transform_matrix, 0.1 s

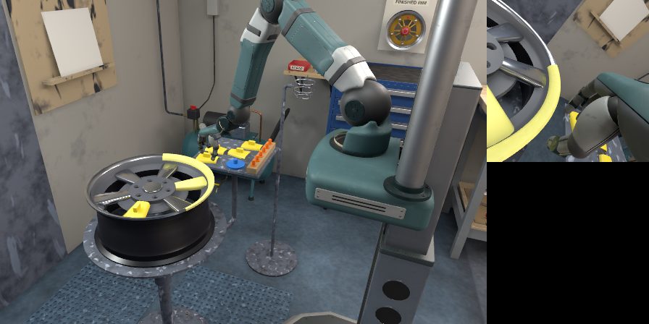R 582 -166 109, 12 -5 -99, 94 -31 13, 27, tips 15 18 124, 15 76 126, 7 44 74. Base. Camera 1 873 698, 34 -82 -46, -92 -40 2
matrix: 0.314 0.942 0.119 0.582 0.949 -0.310 -0.054 -0.166 -0.014 0.130 -0.991 0.109; gripper: 0.027; thumb: 0.015 0.018 0.124; index: 0.015 0.076 0.126; middle: 0.007 0.044 0.074
base: 0.000 0.000 0.000

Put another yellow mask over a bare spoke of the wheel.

matrix: 0.184 0.978 0.094 0.598 0.970 -0.165 -0.181 -0.189 -0.161 0.124 -0.979 0.102; index: 0.015 0.076 0.125; middle: 0.007 0.043 0.074
